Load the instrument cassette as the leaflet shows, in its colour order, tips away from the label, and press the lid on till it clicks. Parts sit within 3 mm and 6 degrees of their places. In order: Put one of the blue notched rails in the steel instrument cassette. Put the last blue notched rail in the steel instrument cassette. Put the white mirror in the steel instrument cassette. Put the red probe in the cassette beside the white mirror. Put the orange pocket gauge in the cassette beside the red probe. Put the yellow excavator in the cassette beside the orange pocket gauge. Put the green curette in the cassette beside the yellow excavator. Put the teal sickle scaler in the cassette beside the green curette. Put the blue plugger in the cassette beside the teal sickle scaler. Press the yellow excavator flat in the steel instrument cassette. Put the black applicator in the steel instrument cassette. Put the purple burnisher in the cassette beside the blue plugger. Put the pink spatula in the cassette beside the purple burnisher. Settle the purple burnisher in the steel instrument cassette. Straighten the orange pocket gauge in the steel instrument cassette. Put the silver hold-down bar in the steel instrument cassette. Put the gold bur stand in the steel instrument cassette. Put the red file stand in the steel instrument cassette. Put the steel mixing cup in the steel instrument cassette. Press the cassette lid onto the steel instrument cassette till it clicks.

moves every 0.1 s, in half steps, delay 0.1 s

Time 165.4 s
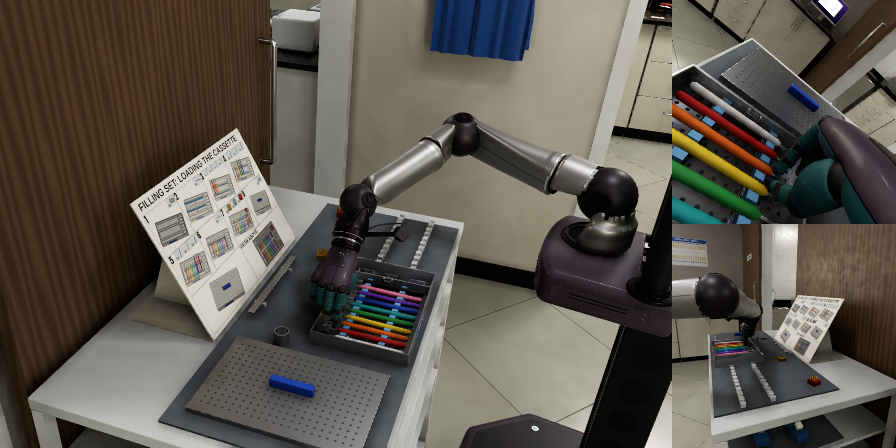C529 R514691502494599485468484407000t515536624i516558626m506543574r490540566l479539559e584627597

R499492494529500491500
R501490494531500491500
R501488496527500491500
R502490498523500492500
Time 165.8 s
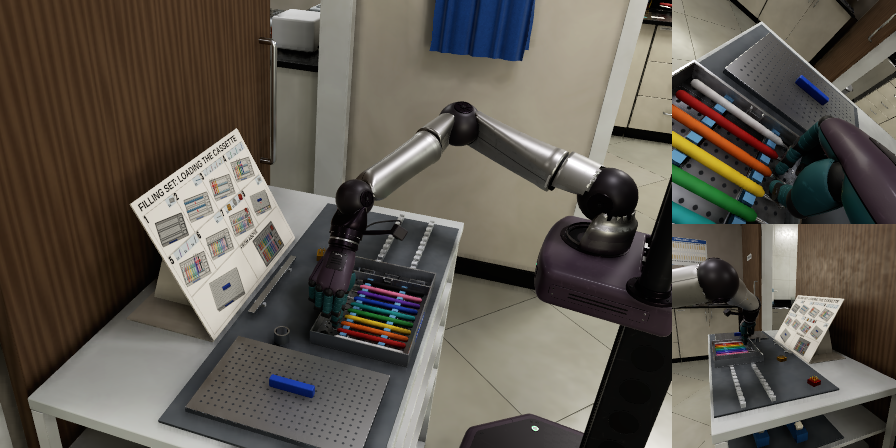C529 R514690501500600501467501406000t515535624i516558626m506543574r490540566l479539559e580617589

R502492498515500493500
R502496500510500496500
hold
hold
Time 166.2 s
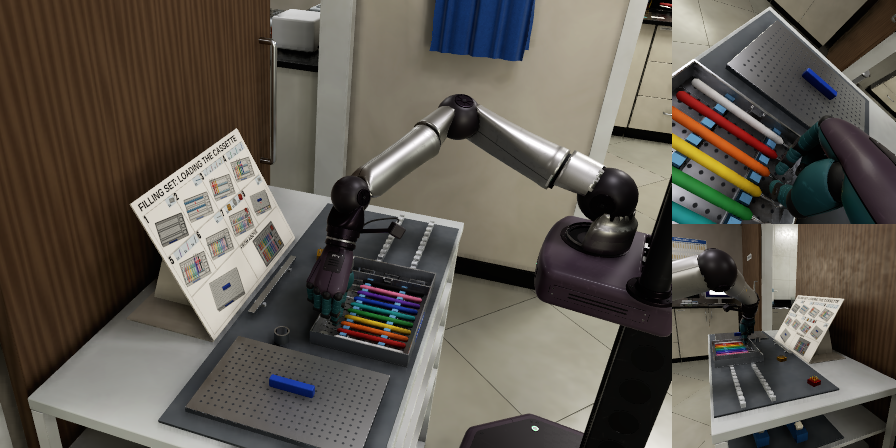C529 R514690501504599510467511406000t515535624i516558626m506543574r490540566l479539559e578614585

hold
R498476502500504502500t500494501i499506500
R495460507498510502500t500492501i499508500e509482505
R485454517498522502500t500493500e513472506
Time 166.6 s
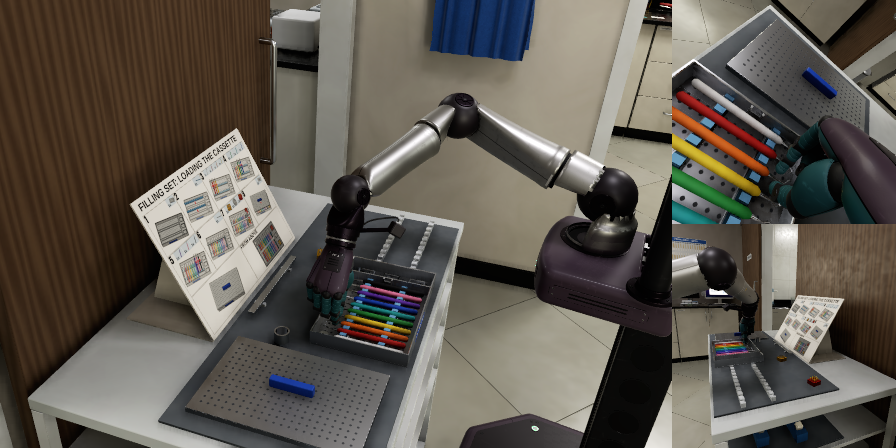C529 R514687502503599510465511407007t515531625i515562626m506544574r490540566l479539559e579612585

R477468528498536502500e517468507
R470482536498544502500
R468492538498548502500
R468496538499548504500
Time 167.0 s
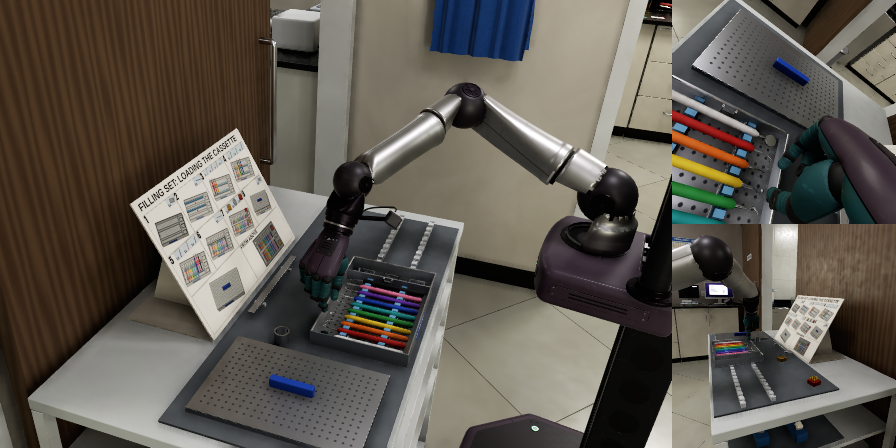C529 R509683507504600508445509417012t515528624i515566626m507544574r490540566l479539559e582606585

R468496538499548504500
R468498536499548504500
R468498538499548504500
R468498536499550504500
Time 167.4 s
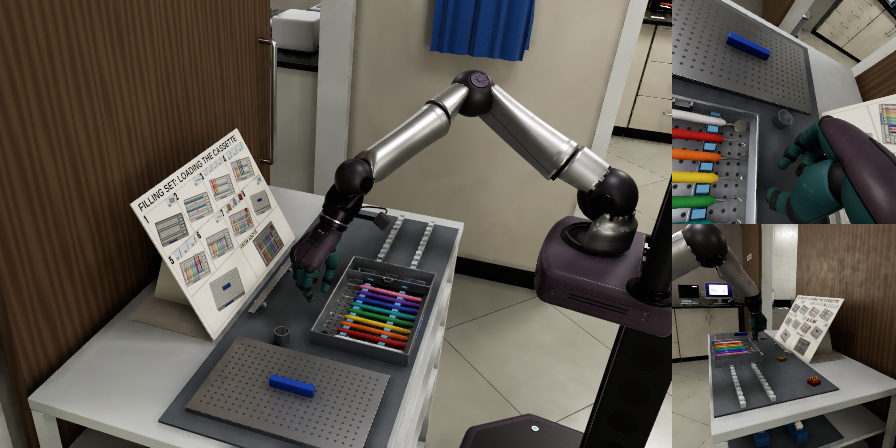C529 R503683513505600506423508436012t515528624i515566626m507544574r490540566l479539559e584598582

R468496538499550504500e504460467
R468496538499548504500
R468498538499548504500
R466498536499548504500
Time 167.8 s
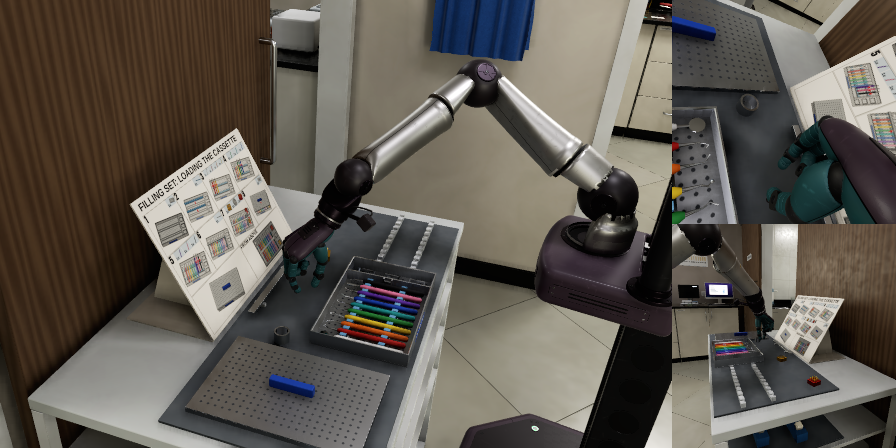C529 R497683519504600504408505461012t515528624i515566626m507544574r490540566l479539559e585592576

R468498536499548504500
R466496536499548504500
R468498538499550504500
R468496538499550504500
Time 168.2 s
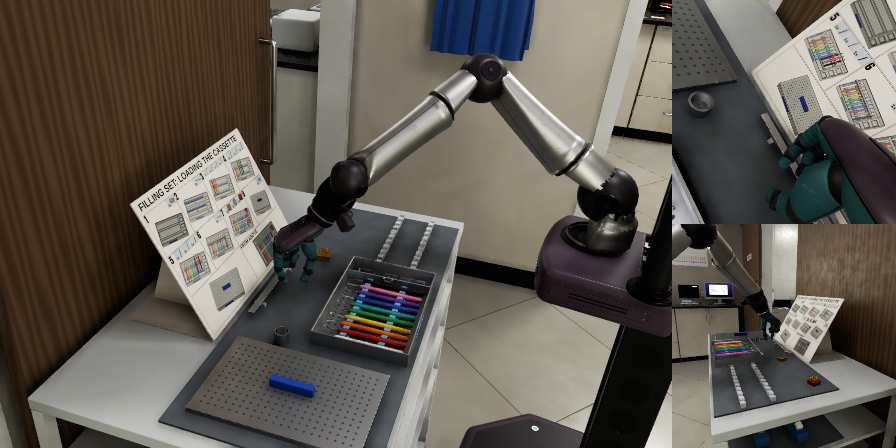C529 R490683525503600502401503489012t515528624i515566626m507544574r490540566l479539559e584587568

R468498538499550504500
R468498538499548504500e485504462
R468500536499548504500e482512467
R473512531501542504500
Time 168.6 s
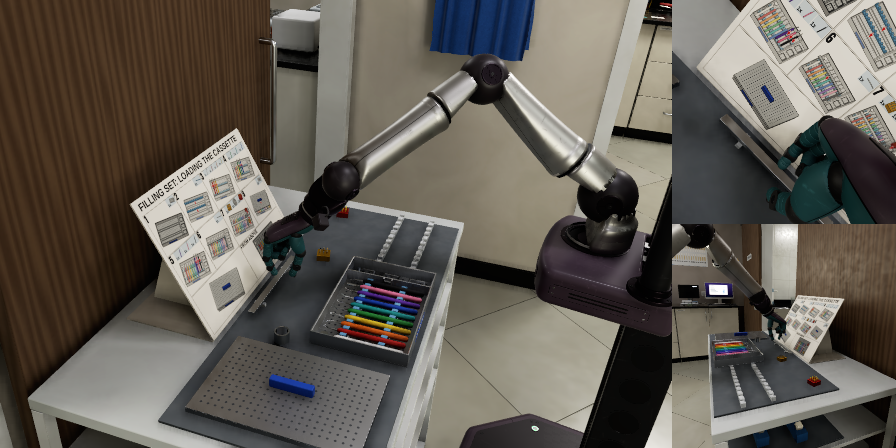C529 R484683532501600500402501517012t515528624i515566626m507544574r490540566l479539559e582587561

R478522526500534502500
R489522516500520502500
R495512509
hold
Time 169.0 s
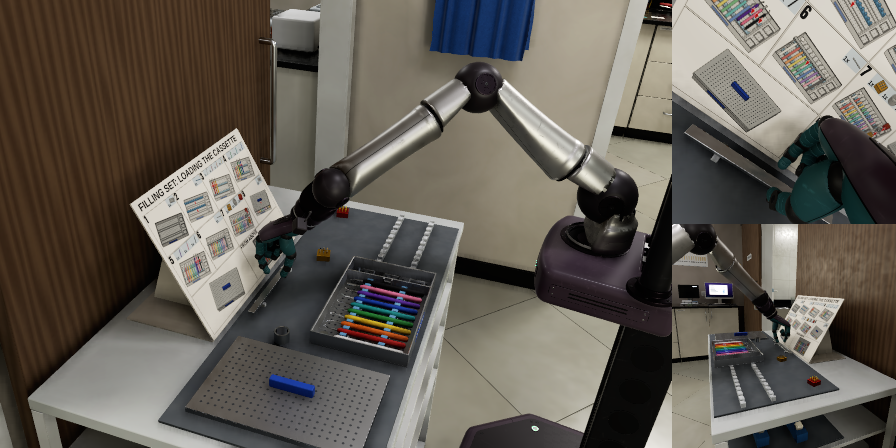C529 R481686535500600500405500532012t515528624i515566626m507544574r490540566l479539559e580589558

hold
hold
R502512502
R502526502
R502534502
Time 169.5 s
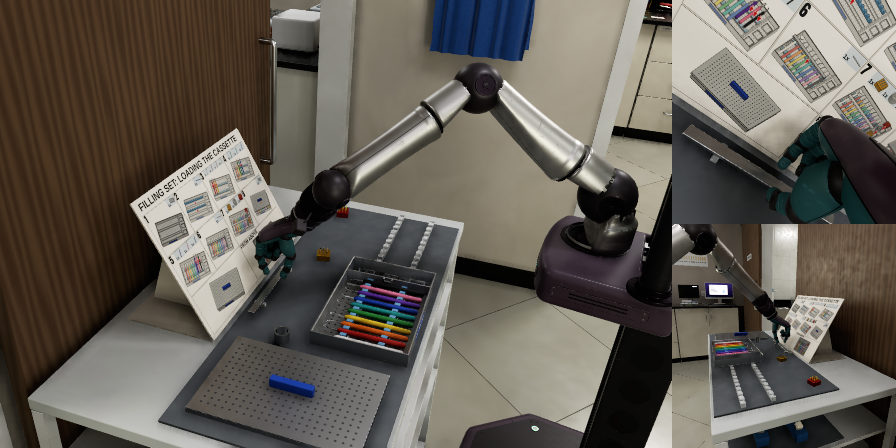C529 R481687535500600500405500532012t515528624i515566626m507544574r490540566l479539559e579590557

R502532500
R502518500
R502508500
hold
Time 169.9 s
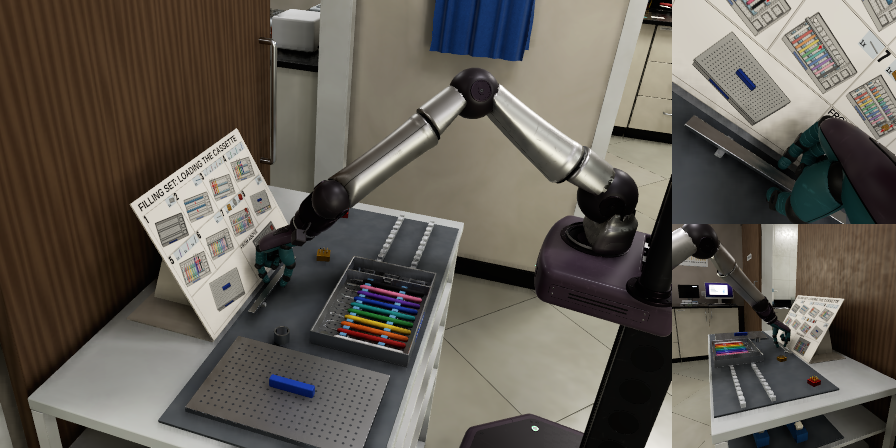C529 R481692535500600500405500532012t515528624i515566626m507544574r490540566l479539559e578592556

hold
hold
Rt501505500i501494500
hold
Rt500505500i500493499
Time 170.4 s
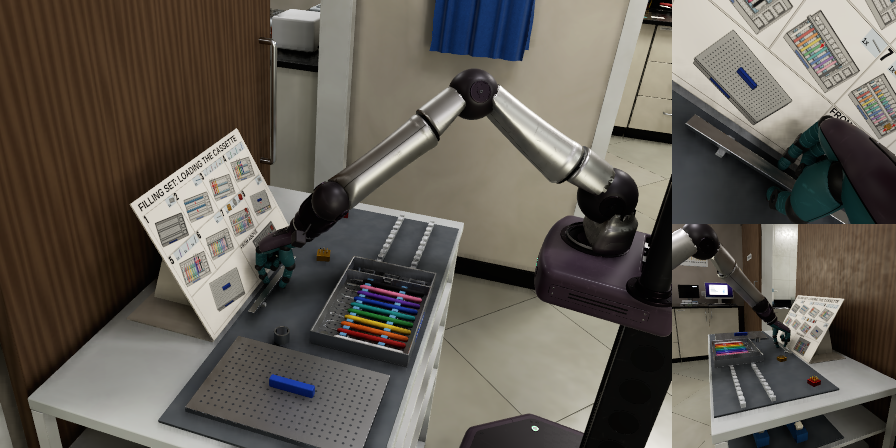C529 R481693535500600500405500532007t515531624i516562626m507544574r490540566l479539559e577592556

Rt500504500i501493499
Rt500504500
Rt500503499i500497499
Rt501508497i501492497m500500498r500500498l500500498
Rt501514495i502486495m500500497r500500497l501500497
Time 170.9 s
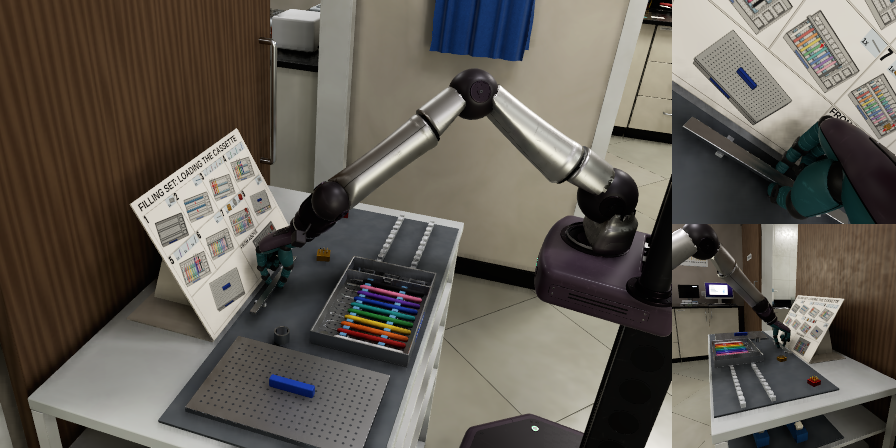C529 R481693535500600500405500532003t515533624i516559626m506544574r490540566l479539559e577592556

R502486502t502515495i503486495m500500497
R502466502i502485494m500500497r500500497l501501497
R515446495i502485494m500500497r500500497
R540436483503500504500m500500497l500500498
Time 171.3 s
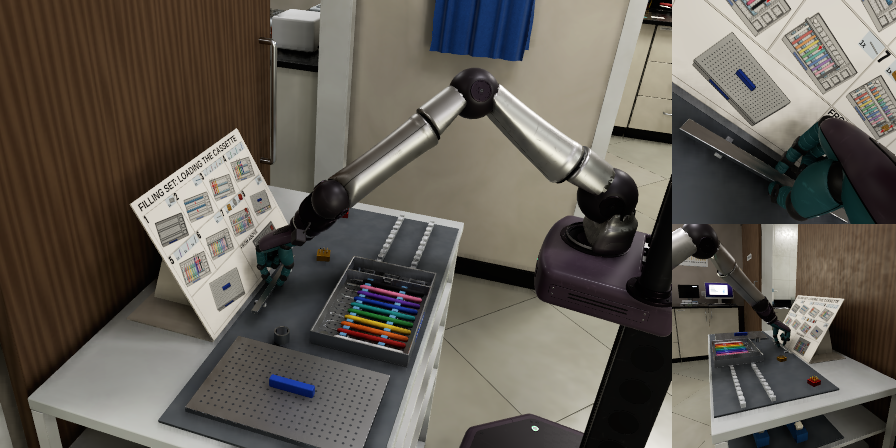C529 R481690535500600500405500532002t515534624i516557625m507544570r490540562l479540556e579590557

R571444467503500506500t501515495m500500497r500500497l500500498e549430479
R599464452506500509500e556422462
R618484445506500509500m500500497r500501497l500501498
R625496440506498509500
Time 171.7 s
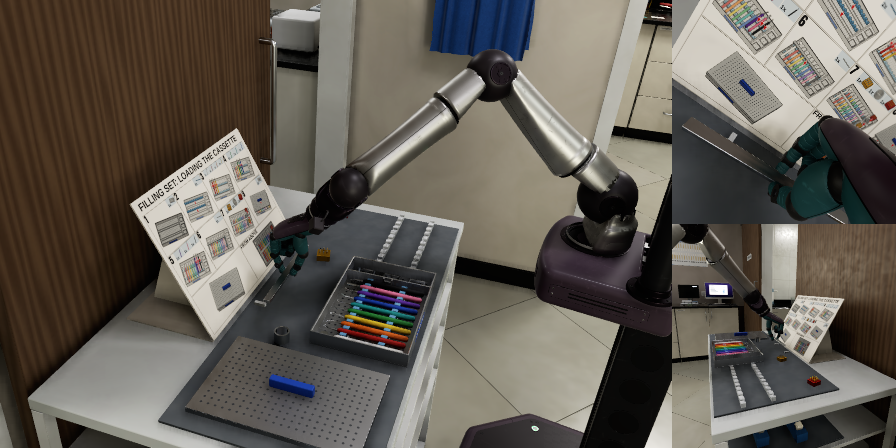C529 R493682529496600502406496532002t515534624i516557625m507544567r490540559l479540553e588577551

R628498441506498509500t502515495m500500497r500501498l500501498
R628498441506500509500
R628498441506500509500
R626498442506500509500m500501498r499501499l500501499e546468463
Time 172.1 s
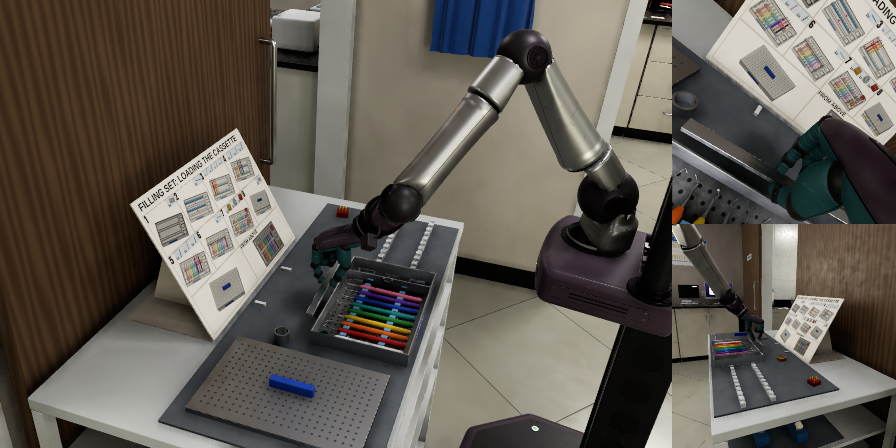C529 R514681519490599505406489531002t515534624i516557625m507544564r490541557l478541551e599567541

R609506451506500509500
R583516463
R551520477503500504500
R527516489
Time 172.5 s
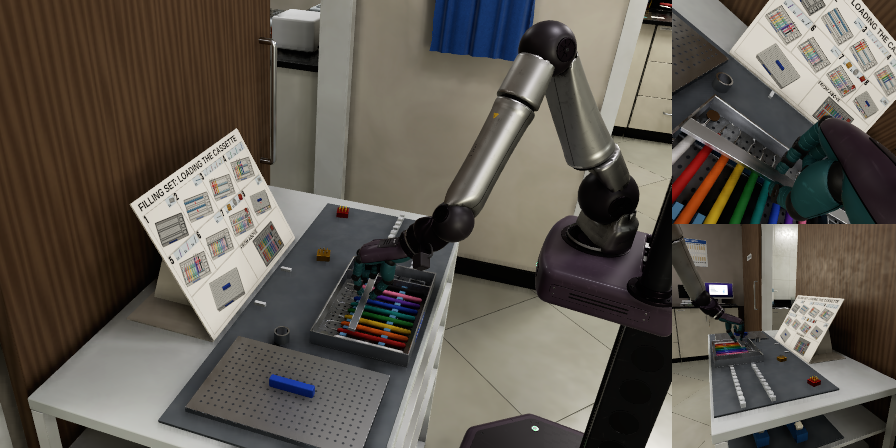C529 R531683511485599508406483531003t515534624i516557625m507545562r490542556l478542551e603565537

hold
hold
hold
R502504502501500506500
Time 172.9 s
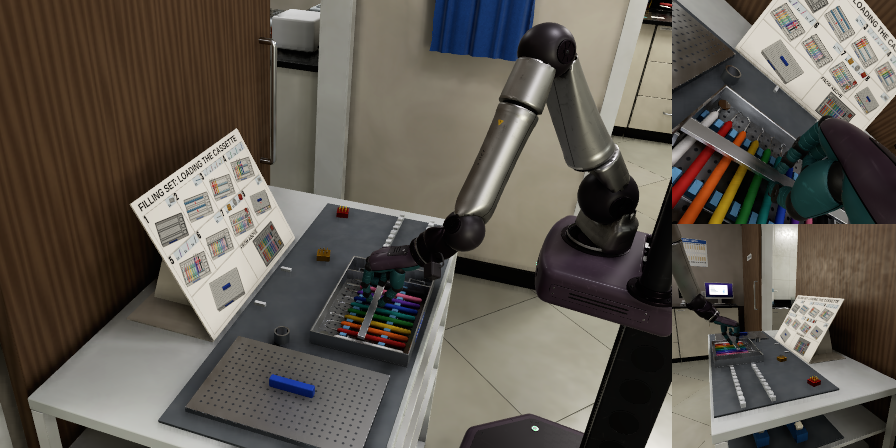C529 R533685510485598509406483531003t515534624i516557625m507545562r490542556l478542551e602565536

R500508500502500512500
R500510498502502512500
R499506496502504510500
R500504498499504506500
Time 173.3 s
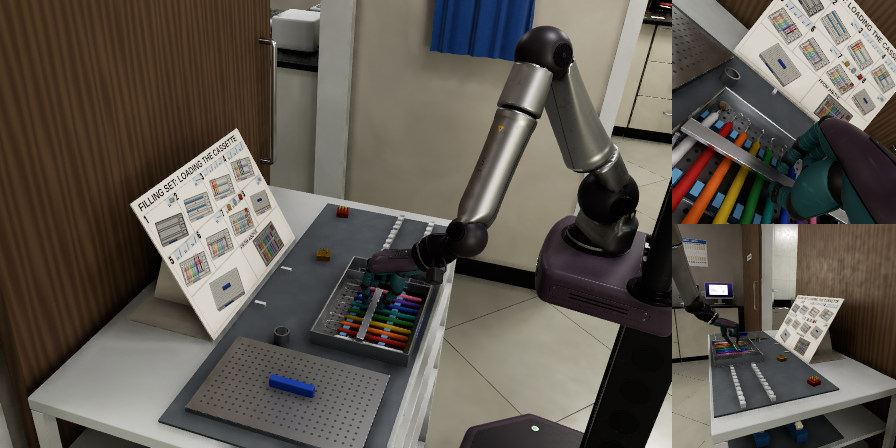C529 R532686510479597510408477531003t515534624i516557625m507545562r490542556l478542551e600567534

R502504500497502505500
hold
hold
hold
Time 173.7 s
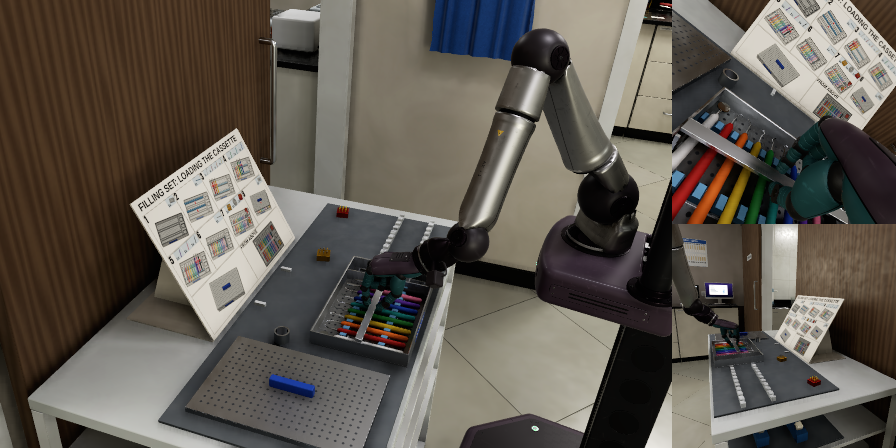C529 R532687510478597509409476533002t515534624i516557625m507545562r490542556l478542551e599568534

hold
R502500500498500502500
R500502500496500503500
R502504502
R502504502
R506502501
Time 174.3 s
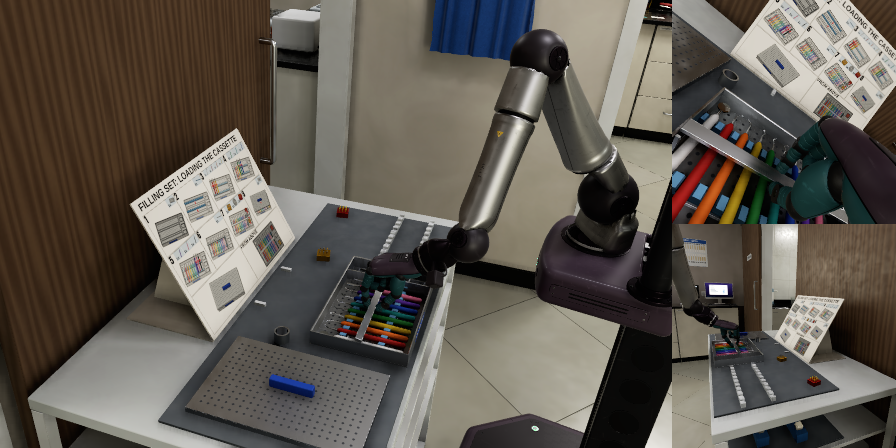C529 R532688510477597508409476533002t515534624i516557625m507545562r490542556l478542551e598568534

R508500499
R512500498
R512500498500502498500
R506502501496502487500
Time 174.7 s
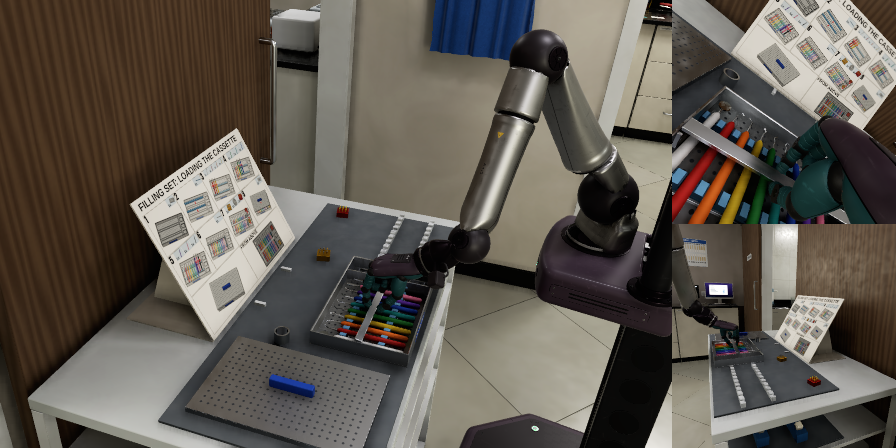C529 R533688510477597507409476533002t515534624i516557625m507545562r490542556l478542551e598568534

R501502504492500475500
R497502505488500468500
R494502503488500468500
R496500501492500477500
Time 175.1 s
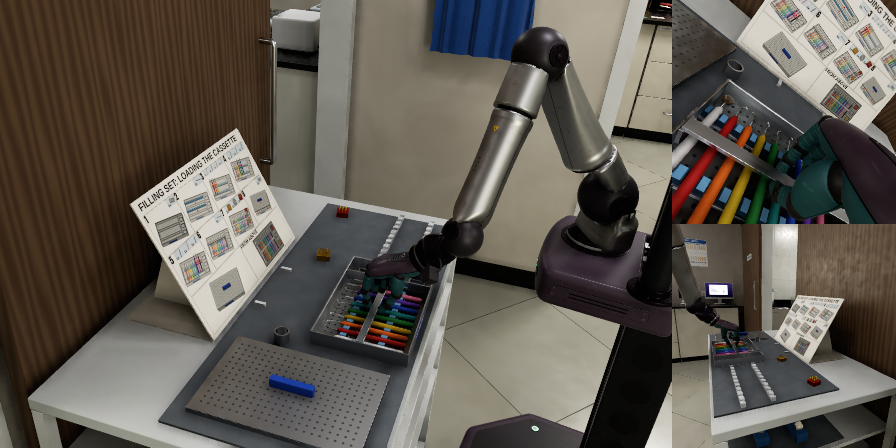C529 R533689510491599503407490534002t515535624i516558625m507545562r490542556l478542551e600567538

hold
hold
hold
hold
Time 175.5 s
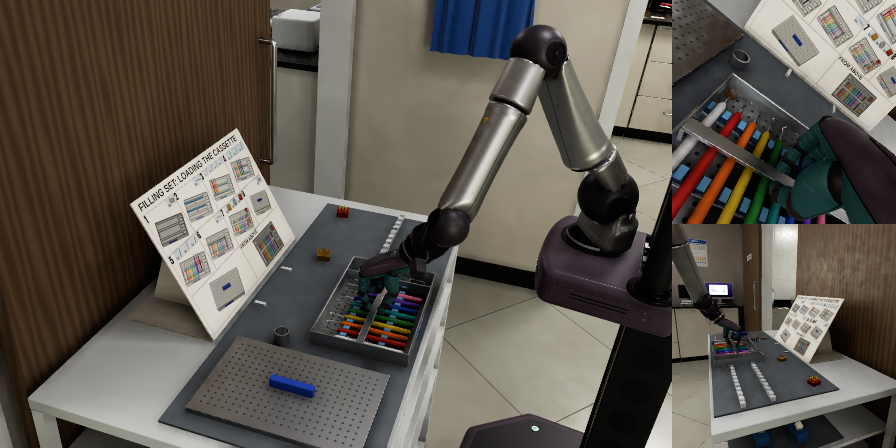C529 R533689510498600501406498535002t515535624i516558625m507545562r490542556l478542551e599567539

Rt501507498i501492498
Rt500501500i500500501
Rt500498500i500502500
Rt500496500i500504499
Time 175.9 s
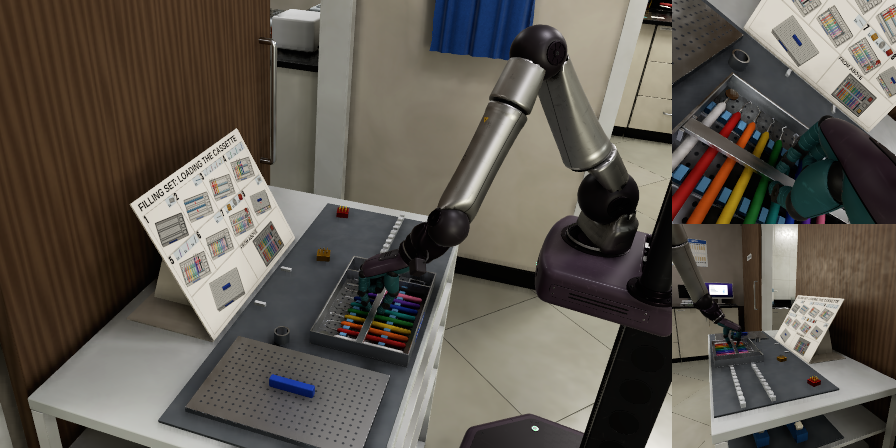C529 R533689510498600501406498535004t515534624i516560626m507545562r490542556l478542551e600567539

Rt500489500i499511499m500500502r500499502l500499501
Rt500486500i499515499m500499507r501497503l501498505
Rt500490500i499511500m500499505r500499506l500499504
Ri500504500m499500506l501498504
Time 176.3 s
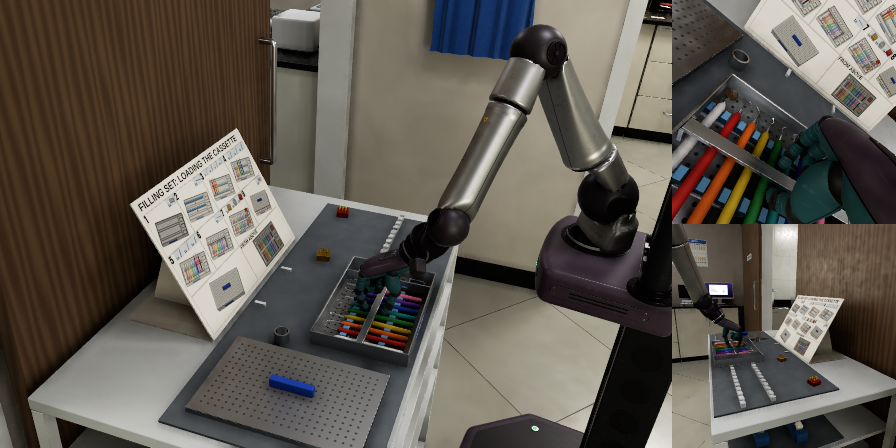C529 R533689510498600501406498535021t515522624i515572625m507544567r490540559l478540553e599567539

Rm499500506r500499503l500499504
Rr500500502l501499504
Rm500500502r500500502
Rm500500502r500500502
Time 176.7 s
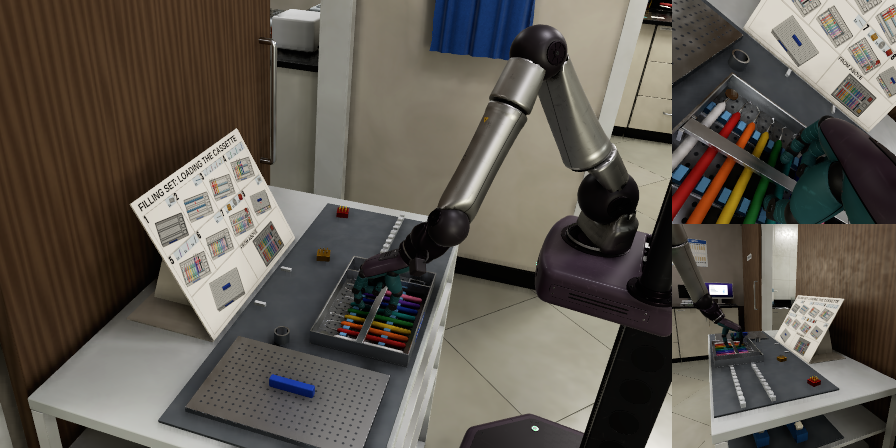C529 R533689510498600501406498535024t515519624i515574625m506544573r490540563l479539559e599567539

R500486502r500500502l500500501
R499468506r500500502
R491456528500496500500
R476462563500490500500
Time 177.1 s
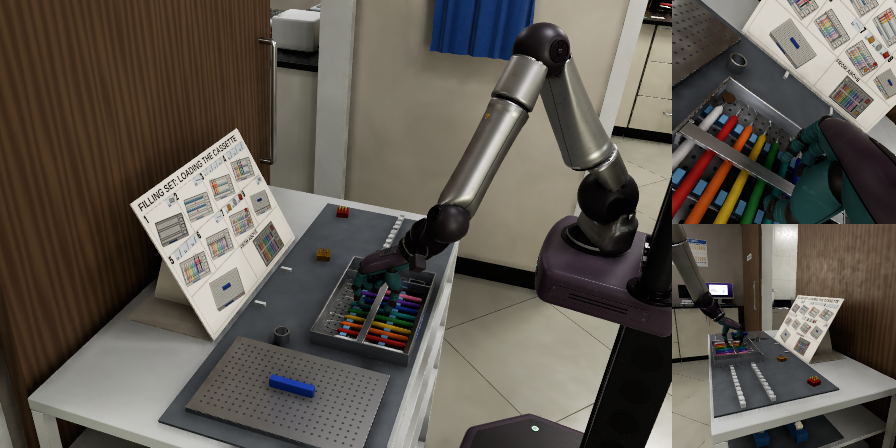C529 R532685511498600501406498534024t515519624i515574625m506544574r490540566l478539559e602565540

R460474596500486500500
R449488616500484498500
R447494625498482498500
R447498627498482498500
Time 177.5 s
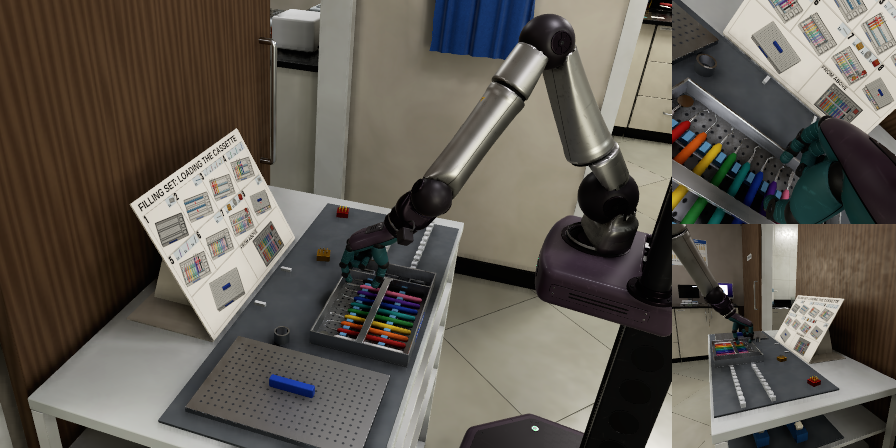C529 R524682529499600501403499525024t515519624i515574625m506544574r490540566l478539559e605564549

R447496629500482500500
R447496627500482500500
R447498627500484500500
R447498625500484500500e496550631
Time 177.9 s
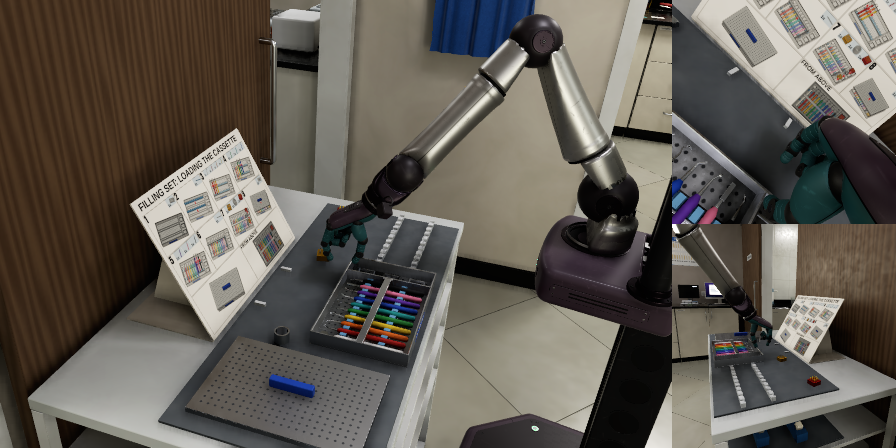C529 R515682550500600500401500515024t515519624i515574625m506544574r490540566l478539559e603567563

R454506610500484500500
R468520583
R482528548500492502500
R493520519
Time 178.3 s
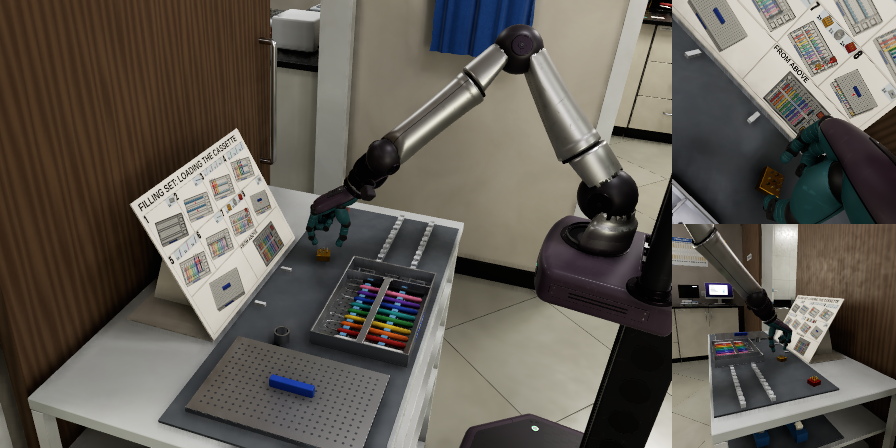C529 R508685565501600500400501508024t515519624i515574625m506544574r490540566l478539559e602576580

hold
R502500502500500500500
hold
hold
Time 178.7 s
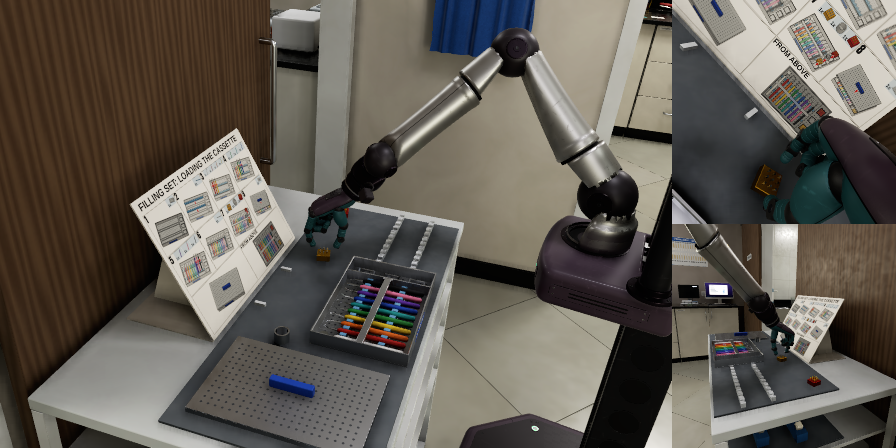C529 R507686566500600500400500507024t515519624i515574625m506544574r490540566l478539559e601577580

hold
R502512500
R502524502500498500500
R502532502
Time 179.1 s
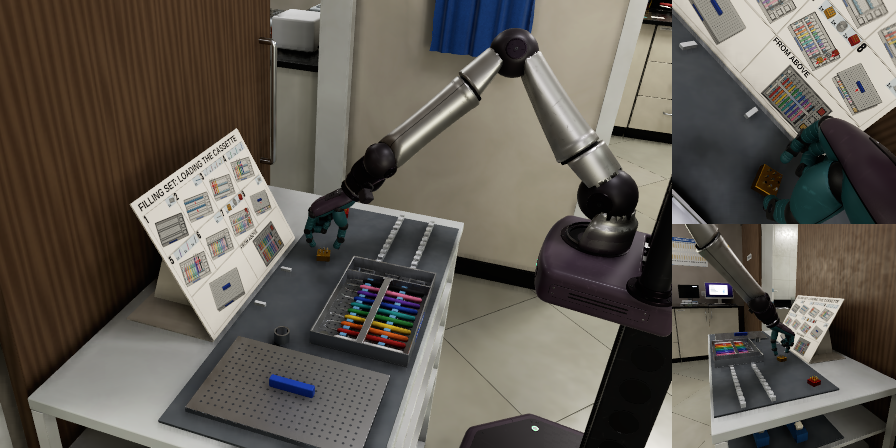C529 R507688566500600500400500507024t515519624i515574625m506544574r490540566l478539559e600577580

R502530502
R504518499
R504508499
hold
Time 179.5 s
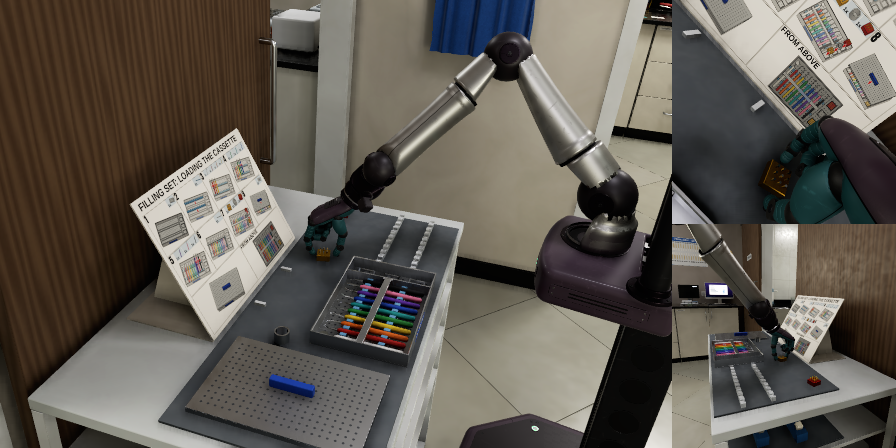C529 R508692566500600500400500507024t515519624i515574625m506544574r490540566l478539559e598578578

hold
Rt500504500i500496500
hold
Rt500504500i500496500
Rt500503500i500496500
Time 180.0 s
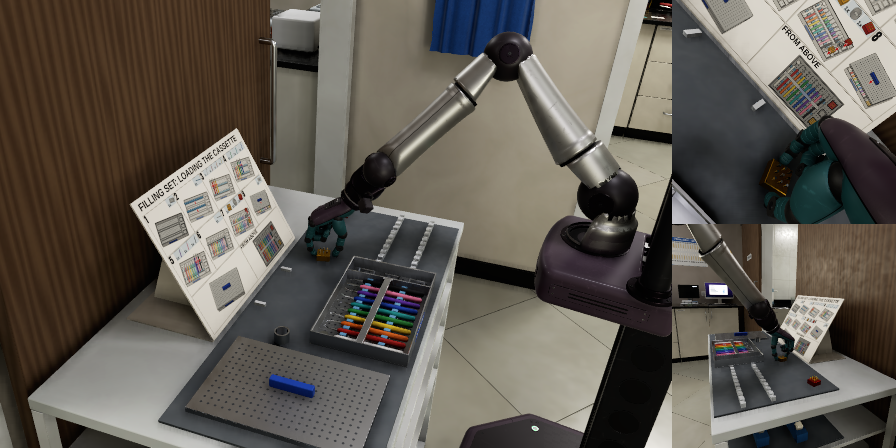C529 R508692566500600500400500507019t515523624i515571625m506544574r490540566l478539559e598578578

Rt500503500i500496500
Ri500496500
Rt500503500i500495500
Rt500499500i500499500
Rt500504499i500495498m500500499r500501499l500500499
Rt500509498i501491497m500500497r500500497l501500497
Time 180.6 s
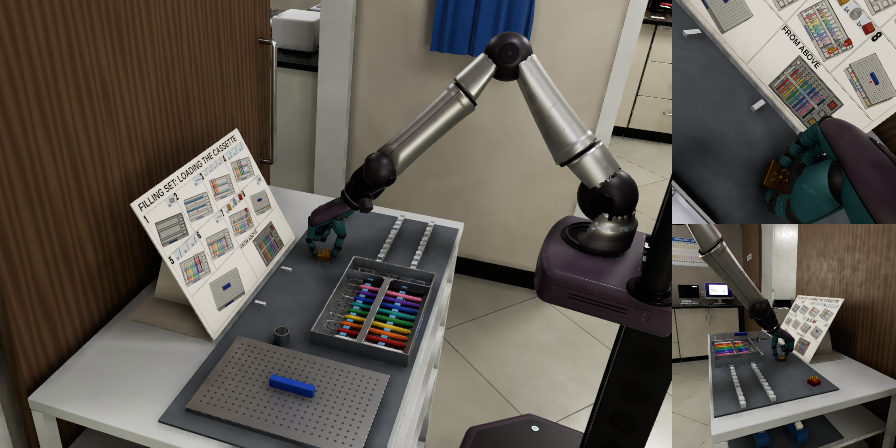C529 R508692566500600500400500507016t515525624i515568626m506544574r490540566l478539559e598578578

R502496500t501511497i501490497
R502478500t501511498m500500497r500500497l501501497
R506456499m500500497r500500497l501501497
R525438490500504500500m500500497r500500497
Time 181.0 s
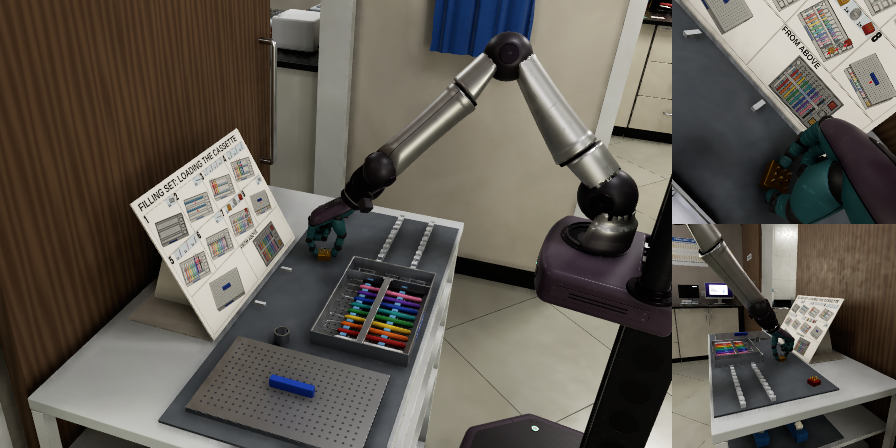C529 R507691566500600500400500507014t515526624i515566625m506544571r490540562l479540556e599578579

R548434475500506498500m500500497r500500497l500500498
R580450456501510496500e553434444
R604474445503514493500m500500497r500501497l500500498e551430418
R619492437503518493500e550434400
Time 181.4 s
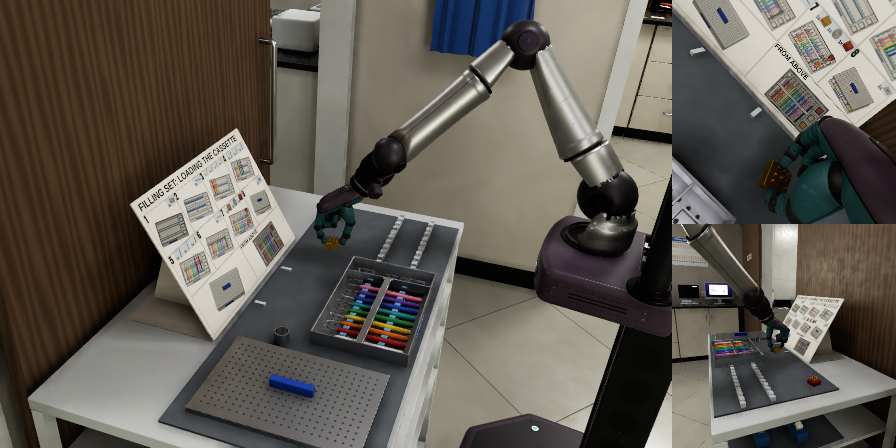C529 R516681562502600500401502511014t515526624i515566625m506544567r490540559l479540554e608567571

R622498434503518493500m500500497l500501498e550442402
R624500434503518493500e554452413
R625500436503518491500m500501498r499501499e559460429
R623500436501518492500e559468443
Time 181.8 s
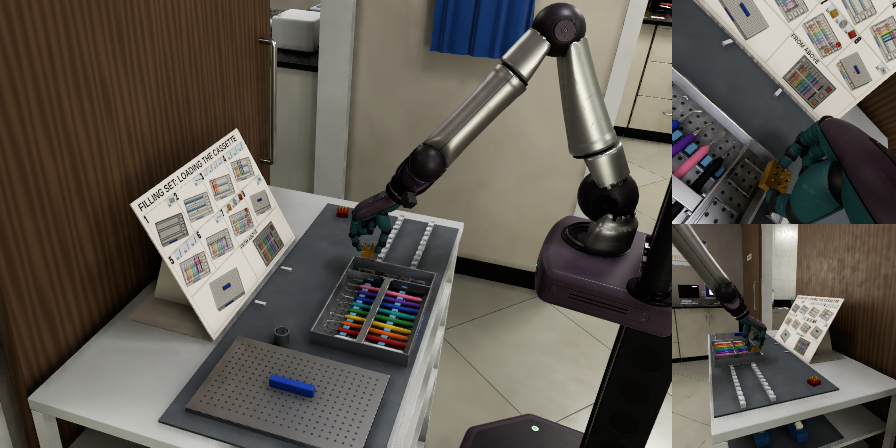C529 R537680551505600502402505521014t515526624i515566625m506544564r490541557l478541551e618558556

R618502441501516492500
R595514451501514494500r500502499l500501499
R567524466
R537522481
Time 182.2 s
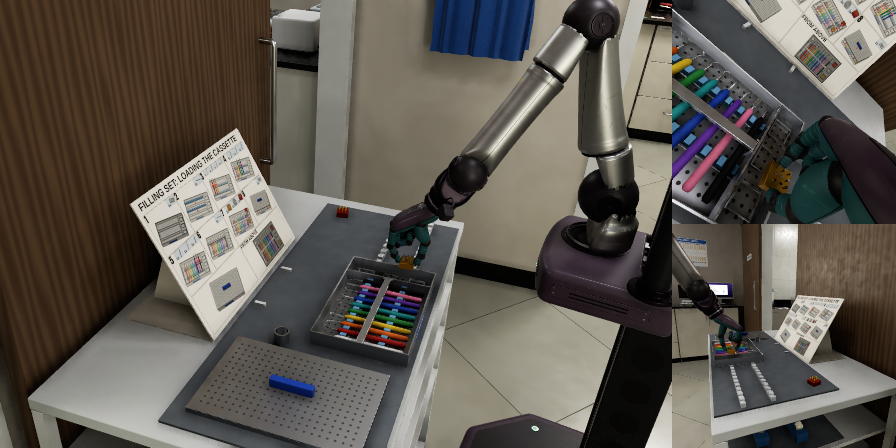C529 R555681541509600502405508530015t515526624i515566625m506545563r490542556l478542551e625554549

R517512493500502498500
hold
hold
hold
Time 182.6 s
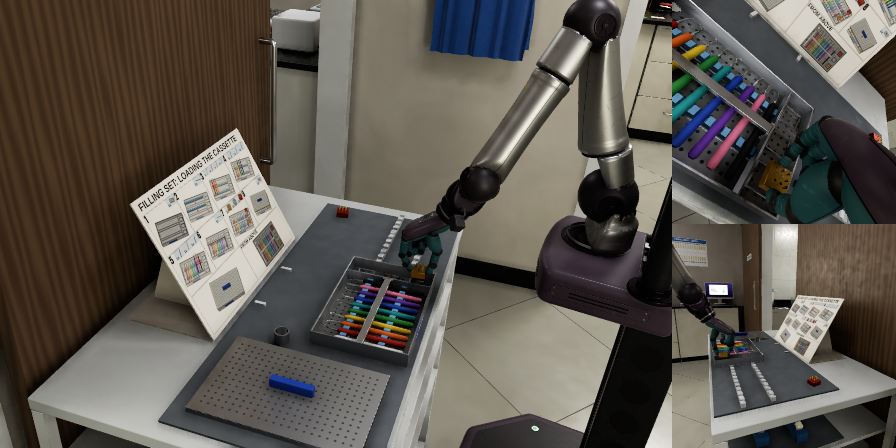C529 R559684539510599502406509532015t515526624i515566625m506545563r490543556l478542550e624555549

R497512505498500488500
R493524505496502478500
R490530504494502475500
R494528501495500481500
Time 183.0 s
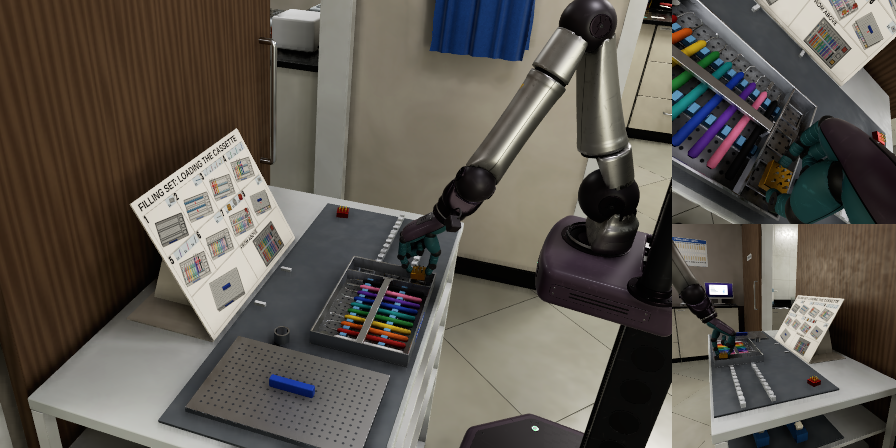C529 R558686540518598501407516532015t515526624i515566625m506545563r490543556l478542550e619557551

R500520502
R502514500
R500506500
R496502499
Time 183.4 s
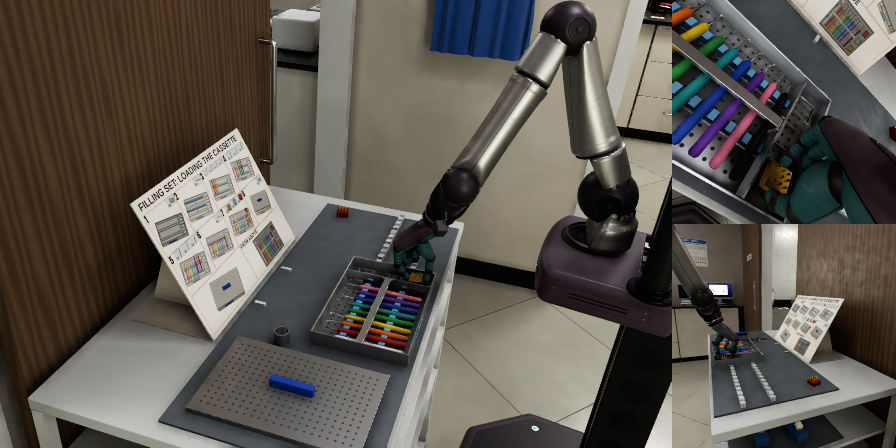C529 R557690540524597499408523532015t515526624i515566625m506545563r490543556l478542550e615559553

R498502500495502505500
R502502502491500508500
R505502503491500508500
hold
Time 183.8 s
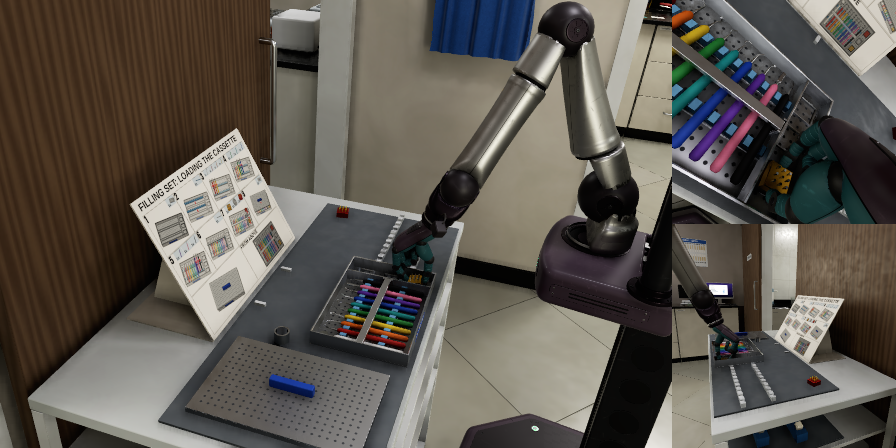C529 R557691539522598496408522531015t515526624i515566625m506545563r490543556l478542550e615559553

hold
hold
hold
Rt500506499i501496499
Rt500499500i500499500
